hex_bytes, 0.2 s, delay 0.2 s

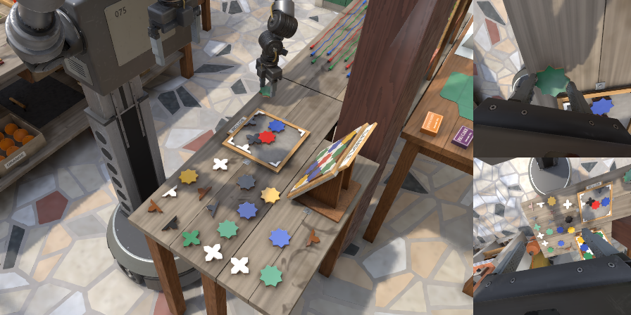R -139 546 831, 0 100 0, 63 0 78, 110. L 122 1018 1263, 0 100 0, 53 0 -85, 60. Base. Camera 1879, 0 75 66, 100 0 0

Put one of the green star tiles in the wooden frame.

80080080080080080000068497C84280080080091C800800800
